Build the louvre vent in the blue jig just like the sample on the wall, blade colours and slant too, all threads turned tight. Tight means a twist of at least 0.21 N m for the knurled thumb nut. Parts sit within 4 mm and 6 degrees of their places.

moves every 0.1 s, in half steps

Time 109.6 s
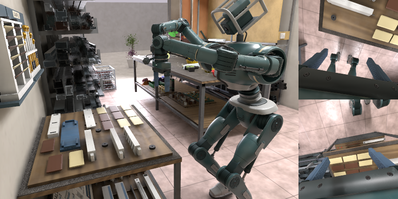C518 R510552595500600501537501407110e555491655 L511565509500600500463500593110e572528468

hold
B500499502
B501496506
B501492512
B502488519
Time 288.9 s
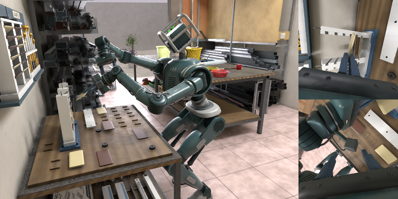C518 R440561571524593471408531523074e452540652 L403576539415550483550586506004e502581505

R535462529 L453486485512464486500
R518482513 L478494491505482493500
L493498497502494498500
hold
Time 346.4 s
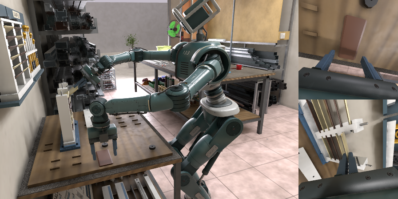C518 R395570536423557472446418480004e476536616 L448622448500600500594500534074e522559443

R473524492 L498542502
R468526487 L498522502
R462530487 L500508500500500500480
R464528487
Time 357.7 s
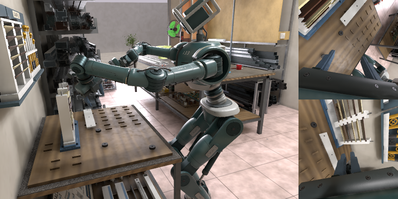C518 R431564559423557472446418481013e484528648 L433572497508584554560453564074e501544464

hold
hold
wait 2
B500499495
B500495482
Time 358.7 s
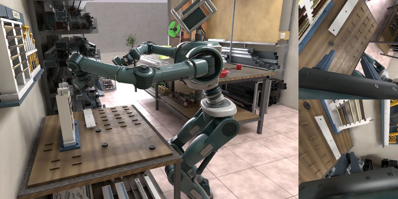C518 R431564584420558483443418488013e496528665 L425572522516584552568452555074e488544480

B500484444
B500488458
B500494477
B501498488
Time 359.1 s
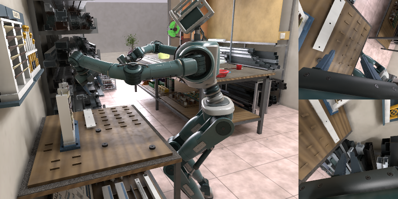C518 R435564607419558493442418496013e510528680 L420572547522584550575453546074e478544497

B505497481
B509493462
B512489446
B513487438
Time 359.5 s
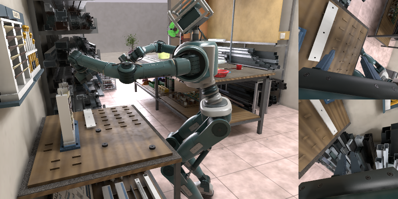C518 R436564623418558501442418501013e517528688 L416572564527584548579453539074e468544509

B513488438
B511490447
B508493463
B504496483
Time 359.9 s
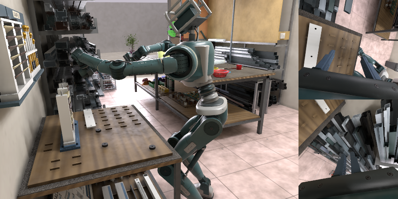C518 R442564648419558513443418510013e532528700 L413572594534584543584453527074e456544531

hold
hold
hold
hold
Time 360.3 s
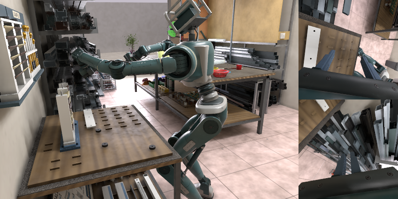C518 R442564649420558514443418510013e533528701 L413572594534584543584453526074e456544532

hold
L493516493495500505494
L485534484489502510500
L474564474480502517500
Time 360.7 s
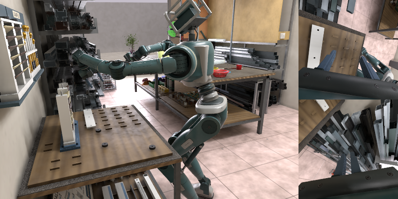C518 R442563649420558514443418510013e533528701 L411577592530587538586458528068e456545532

L464586463473502522500
L457602456468502527500
L455604452466502529500
L457602454466504529500
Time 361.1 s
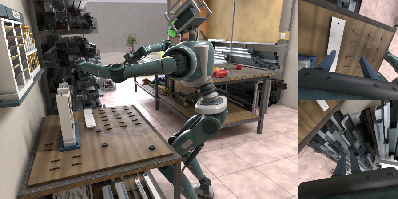C518 R442563649420558514443418510013e533528701 L402598583513598516592482534068e456549532

L459594457468504527500
L467572466475502520500
L479546479484500515500
L490520489491500507500
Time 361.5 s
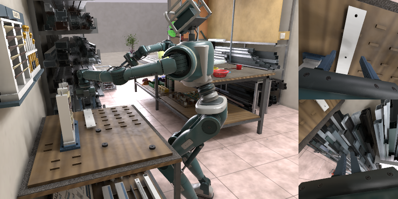C518 R442563649420558514443418510013e532528701 L396611577500600500594500534068e457553533

L497508496
L500500500500500500500
hold
hold
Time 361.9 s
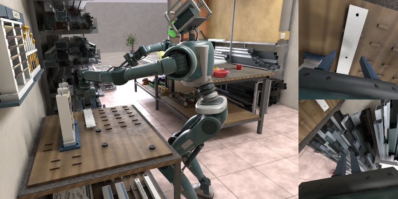C518 R442563649420558514443418510013e532528701 L396611577500600500594501534068e457553534

L500516500
L500534498
L502552498502500500500
L502556498
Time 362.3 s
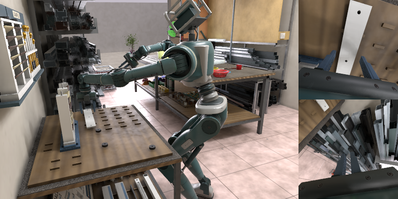C518 R442564649420558514443418510013e533528701 L396619577500600500594500534068e458556534

L502550500
L500532500
L500516500
hold
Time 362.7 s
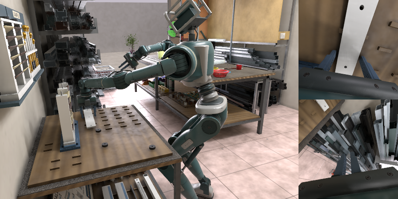C518 R442563649420558514443418510013e533528701 L396625577500600501594500534068e459559536

hold
L500500500500500500472
hold
hold
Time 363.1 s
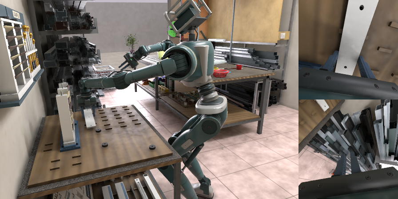C518 R442563649420558514443418510013e533528701 L396625577500600501594500534052e459559536

hold
hold
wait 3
L500482500
L500466500
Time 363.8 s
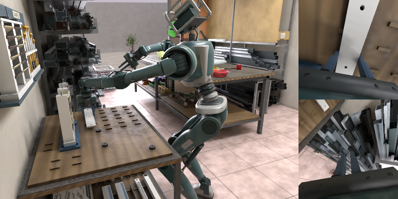C518 R442564649420558514443418510013e533528701 L396623577500600501594500534052e458559535

L498454500
L500458500
L500472500
hold
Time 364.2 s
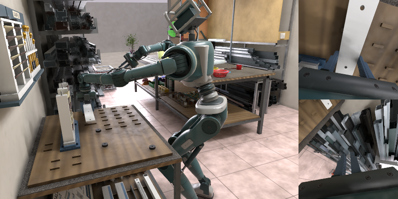C518 R442563649420558514443418510013e533528701 L396616577500600501594500534052e458555533

hold
hold
R500496500 L500496500
R500482500e500484500 L500482500e500484498
R500466500e500468500 L500464500e500470498
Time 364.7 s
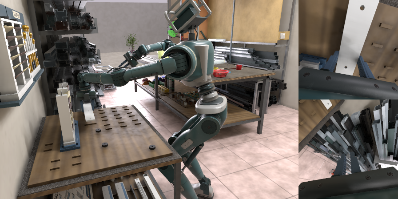C518 R442561649420558514443418510013e533527701 L396614577500600501594500534052e457554533

R502450500e500456500 L500448500e500458498
R502456500e500458500 L500454500e502458500
R500458500e500458500 L500458500e500456498
R500466500e500464500 L500466500e502462500
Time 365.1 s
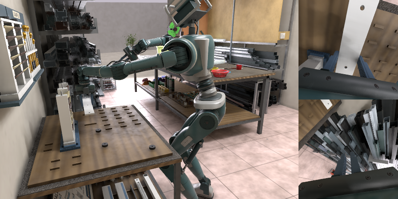C518 R442552649420558514443418510013e533518700 L396605577500600501594500534052e457546533

R500464500e500464500 L500462500e502462500
R500466500e500464500 L500464500e502462502
R500474500e498468500 L500474500e502468502
hold
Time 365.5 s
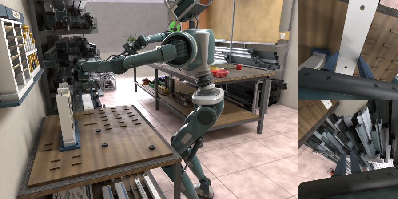C518 R442545649420558514443418510013e533511701 L396599577500600501594500534052e457538533

hold
R500502500
hold
hold
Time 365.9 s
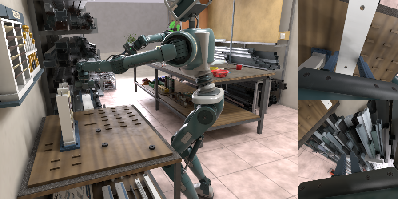C518 R442546649420558514443418510013e533510701 L396599577500600501594500534052e458538533

L501478490
L499454478
L500422456
L503402437
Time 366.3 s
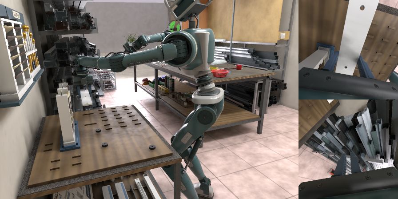C518 R442546649420558514443418510013e533510701 L396588571499600501594500534052e457535528

L506396416
L510402405
L513410397
L516416392
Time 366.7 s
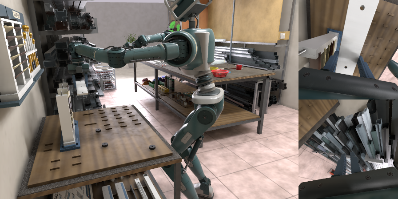C518 R442546649420558514443418510013e533510701 L399568551499600501594500534052e459527510

L520424390
L523432394
L518450414
L512468442
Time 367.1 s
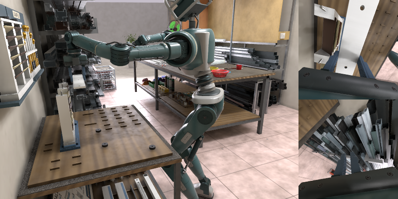C518 R442546649420558514443418510013e533510701 L403556531500600501594500534052e465522495

L506484471
hold
hold
hold
hold
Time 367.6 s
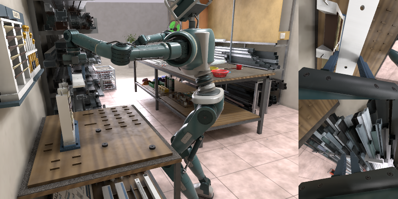C518 R442546649420558514443418510013e533510701 L403555528500600501594500534052e466521493

L487500496
L472500490
L458500486
L449498485
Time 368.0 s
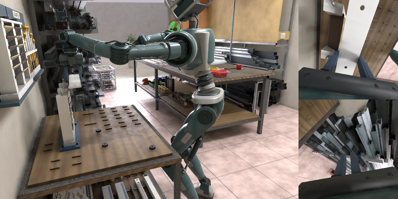C518 R442546649420558514443418510013e533510701 L398555527500600501594500534052e464520497

L445498484498500502500
L447498484
L453500485
L464498487
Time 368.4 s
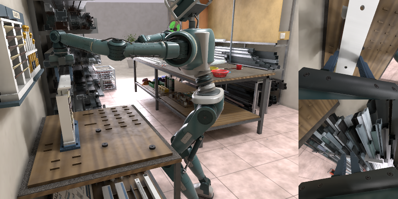C518 R442546649420558514443418510013e533510701 L388555523500600501594500533052e459517508

L481498493
L493498497
L500504498
L500508500
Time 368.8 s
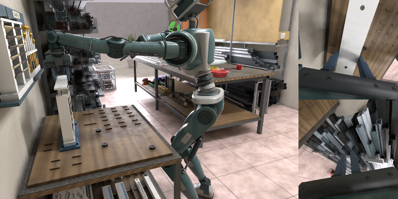C518 R442546649420558514443418510013e533510700 L385555522499600500594501534052e458516513

L500514500
L500516500
L500514500
L500510500
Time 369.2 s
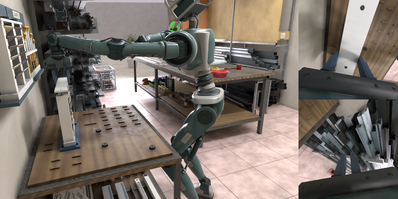C518 R442546649420558514443418510013e533510701 L385558522499600500594501533052e458517512

hold
hold
hold
L502506500
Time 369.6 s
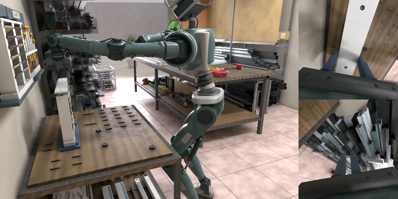C518 R442546649420558514443418510013e533510701 L385559522499600500594501534052e459518512

L500514500
L500520500
L500516502
L500510500
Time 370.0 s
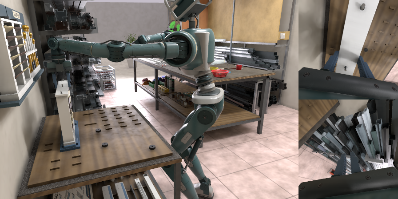C518 R442546649420558514443418510013e533510701 L385562522499600500594501534052e459520511

L500504500500500500516
L500500500
hold
hold
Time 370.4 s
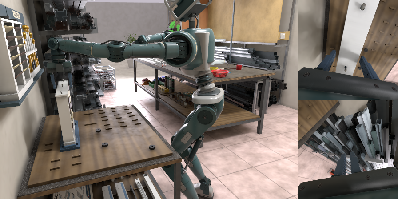C518 R442546649420558514443418510013e533510701 L385563522499600500594501534068e459520511

hold
hold
L500494500
L500478500
L504462499498502500478
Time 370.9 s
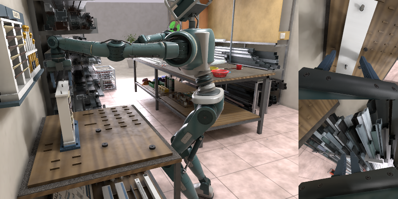C518 R442546649420558514443418510013e533510701 L385560522499600500594501533067e459519511

L518456499497516505500
L536462499493530507500
L548470497491538509500
L559490503492538511500
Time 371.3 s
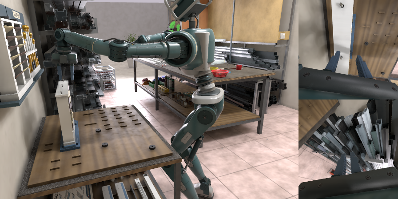C518 R442546649420558514443418510013e533510701 L393552522493600495599508513046e463518500

L568510510492538513500
L575526515494536515500
L577550517498530510500
L579580517503524506500
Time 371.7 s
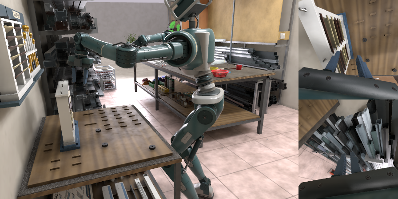C518 R442546649420558514443418510013e533510701 L408560525482598494598517489046e473523483

L573606514506514499500
L562618507507504493500
L546624499508496487500
L535628493508490483500e511520492
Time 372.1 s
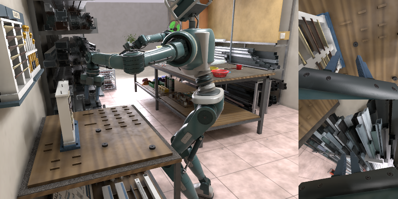C518 R442546649420558514443418510013e533510701 L420585526488599499599512488046e481528475

L527628488506484483500
L520622485502480484500
L512596484500482488500
L504564487501488492500
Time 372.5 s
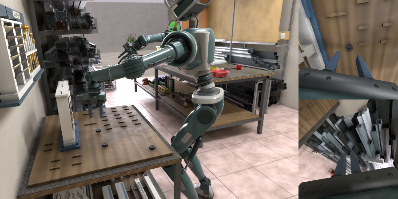C518 R442546649420558514443418510013e533510701 L423607523498600500600502501046e480534476

L501532494501494496500
hold
L500500500
hold
L500502498
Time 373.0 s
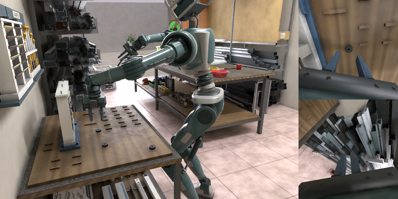C518 R442546649420558514443418510013e533510701 L423610523499600501600501502046e480535477

L500514500500510502500
L502532500498522502500
L502554502498534500500
L502570502500540500500
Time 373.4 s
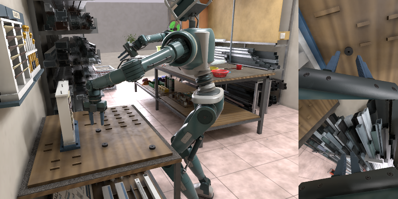C518 R442546649420558514443418510013e533510701 L424618523499600500599501485046e480537478

L502568502500530502500
L500550500500514502478
L500524500
L500508500
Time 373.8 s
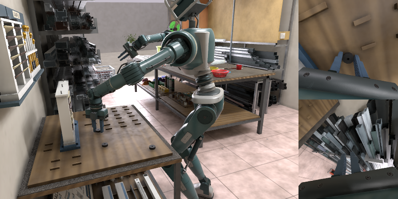C518 R442546649420558514443418510013e533510701 L424627523498600500597502475029e479541480

hold
hold
hold
L500478500
L504452499500496500500
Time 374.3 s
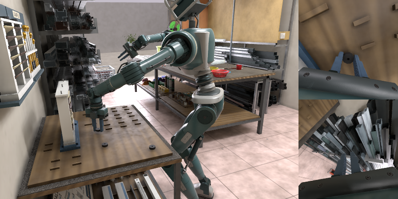C518 R442546649420558514443418510013e533510701 L424624523498600501597502475029e479540480

L516420502500486500500
L533398501500474500500
L535378493500462500500
L528368484502456498500
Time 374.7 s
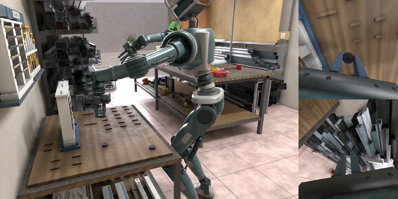C518 R442546649420558514443418510013e533510701 L430602522497600500600503496029e484533473

L512366470502452498500
L496368460500452498500
L479374451500452498500
L466380444500454498500
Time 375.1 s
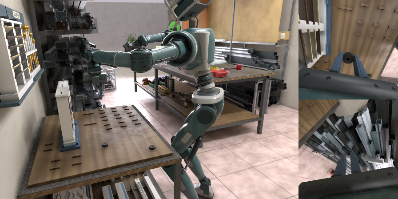C518 R442546649420558514443418510013e533510701 L428575513498600500596502529029e489526468

L452386436500454498500e487478506
L442396434500452500500
L429410430500452500500
L418428427500454500500
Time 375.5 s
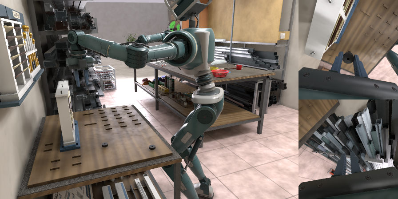C518 R442546649420558514443418510013e533510701 L416554499499600501580500560029e484522472

L411458432500458500500
L412484440498460500500
L420504449498466500500
L436518463496472503500
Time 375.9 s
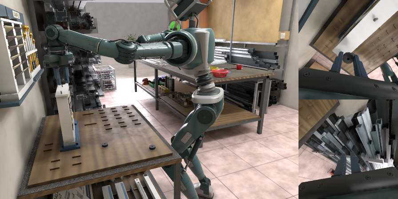C518 R442546649420558514443418510013e533510701 L399551487500600502561498579029e472518484

L456522478496482503500
L478514489
hold
hold
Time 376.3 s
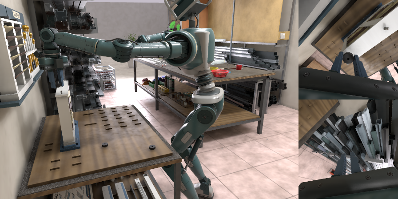C518 R442546649420558514443418510013e533510701 L395553485499600500557500582029e468517490

hold
hold
L504502497500492500500
L507502495500484500500
L515504490500472498500
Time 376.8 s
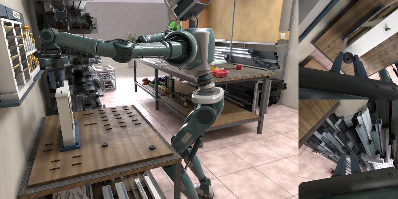C518 R442546649420558514443418510013e532510701 L395553485499600500552500585029e468518489

L518504487500466498500
L517504489500470500500
L513502492500478500500
hold
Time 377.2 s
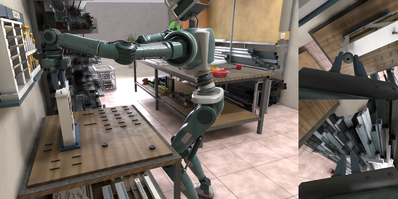C518 R442546649420558514443418510013e533510701 L399554483500600500534500594029e471519485

L502502500502496498500
L500506500
L500508500500500500500
L500510500
